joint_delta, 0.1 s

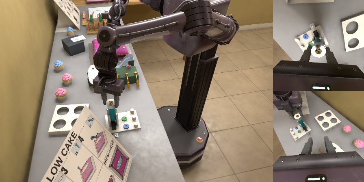R joints 110 52 -94 127 -56 -13 -51, 506 -51 231, 59 43 -68, 60 -80 0, 36. L joints 121 17 -132 74 -67 36 2, 593 163 137, 0 0 -100, 62 -78 0, 41. Torso joints 706. Base. Camera 816 736 740, -39 -64 -66, -85 52 -1

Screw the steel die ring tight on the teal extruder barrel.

R501500500500499501501500 L501498498499499503246491 B500500500
